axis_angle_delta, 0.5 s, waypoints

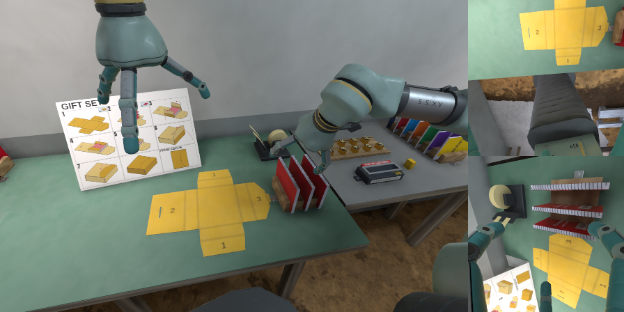R 449 -377 210, 48 -11 -87, -62 66 -43, 123, tips 0 -69 147, 60 35 147, -60 35 147. L 465 -37 377, 0 0 -100, 21 -98 0, 142, tips 0 109 127, 94 -55 130, -94 -55 130. Base. Camera 104 -37 553, 72 -31 -62, -40 -92 0

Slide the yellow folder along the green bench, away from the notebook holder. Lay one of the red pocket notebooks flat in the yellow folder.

right position: 0.1 0.0 -0.4; gripper: 8.9; thumb: 0.0 1.3 0.0; index: -1.8 -1.1 0.0; middle: 1.8 -1.1 0.0
left position: 4.4 -9.0 -13.2; rotation: 0.00 -0.01 1.00 44.3; index: 0.2 -0.1 -0.2; middle: -0.2 -0.1 -0.2
base: 0.0 0.0 0.0
